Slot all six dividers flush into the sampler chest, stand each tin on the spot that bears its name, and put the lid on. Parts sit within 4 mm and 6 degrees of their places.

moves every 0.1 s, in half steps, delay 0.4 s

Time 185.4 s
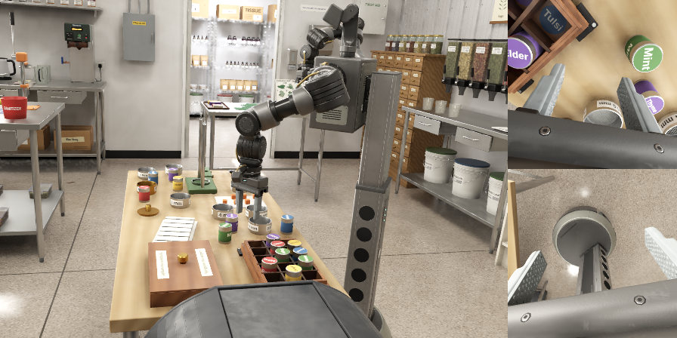C515 R570565836500600500579500562110e625478861 L503631589500600499425500566060e552531570

L435500597500514500500
L435500597500514500500
L437500594500514500500
L437498596502516500500e409506564
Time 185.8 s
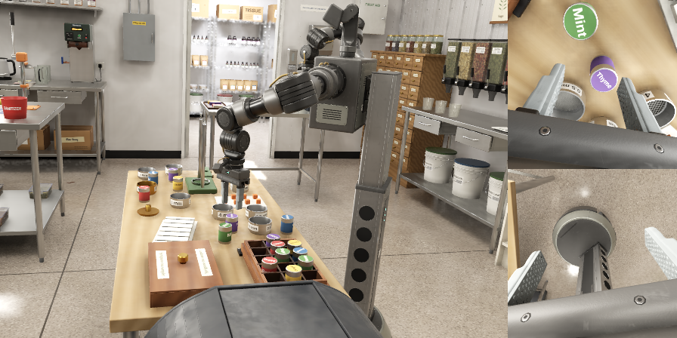C515 R570565835500600500579500562110e625478861 L490631609500600500432500573060e532534575

L437498596500516500500e408502574
L437498594500514500500
L437500594500514500500
L437500594500514500500
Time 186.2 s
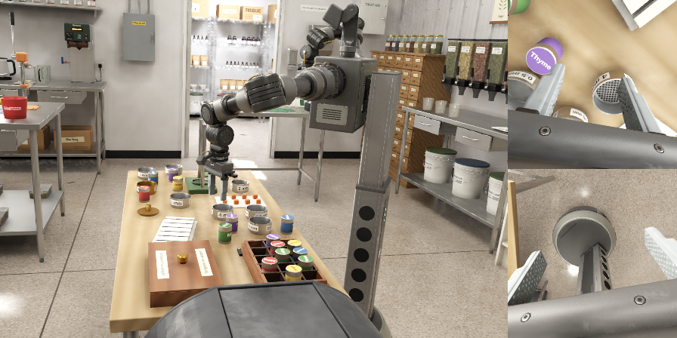C515 R570565835500600500579500562110e625478861 L477631629500600500439500579060e511537586

L437500596500512500500
L437500594500512502500
L435500597500512502500
L437500594500512500500
